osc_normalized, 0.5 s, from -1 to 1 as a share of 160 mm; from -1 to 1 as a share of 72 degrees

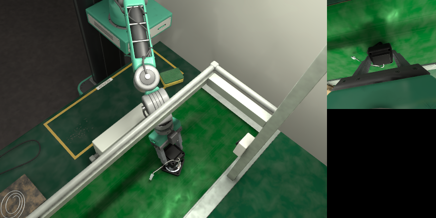R 657 -297 815, 34 2 -94, -5 100 0, 72. Camera 884 -637 1767, -34 40 -85, 70 71 6

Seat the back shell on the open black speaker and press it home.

[0.041, -0.010, 0.013, -0.002, -0.002, 0.260, -0.23]
